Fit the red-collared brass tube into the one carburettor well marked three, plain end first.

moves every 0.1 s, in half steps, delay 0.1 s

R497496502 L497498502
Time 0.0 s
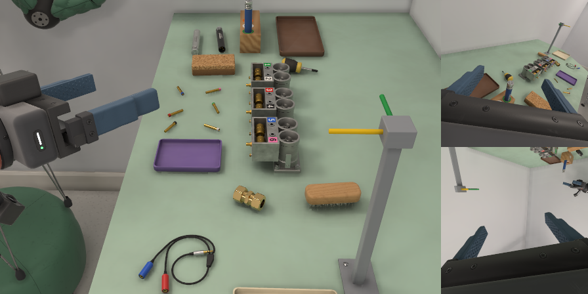C539 R476571353570510571429523566110e328616352 L508601555562521425423503437110e360644592

R496500519498500504500 L497498502
R497506547495502508494
R495514574493502511500
R493522590492502517491
R491526595490504518500
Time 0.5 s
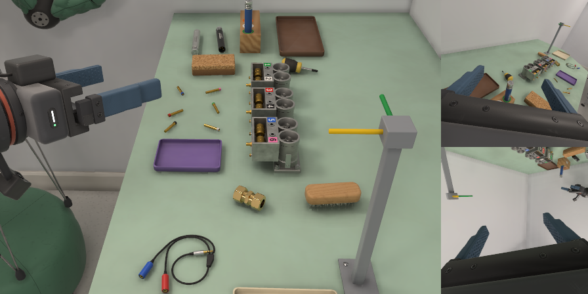C539 R475575367569520569428520566095e324614351 L508601556562521425422503437110e359644592

R490532596490504518490
R489538599491504520500
R489538595490504518491
R489542595490504518500
R488544593490504518491
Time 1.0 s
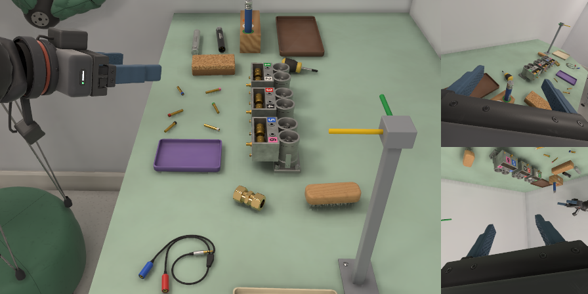C539 R473586393567538564428513568076e319608346 L508601555562521425422503437110e360644592

R488546593490504518500
R488548590490506518490
R489550587490506518500
R487552588490506518491
R489554587490506518500
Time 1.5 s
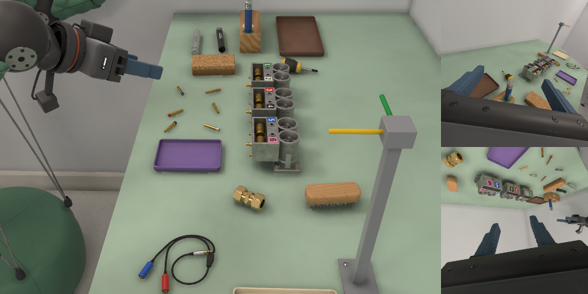C539 R471601418562555556430507571048e324606344 L508602555562521425423503437110e360644592

R488558586490506518490e547536530
R489560585490506518500e546556551
R490560582490506518491
R491562579489506516500
R492568578489506516495e541570580
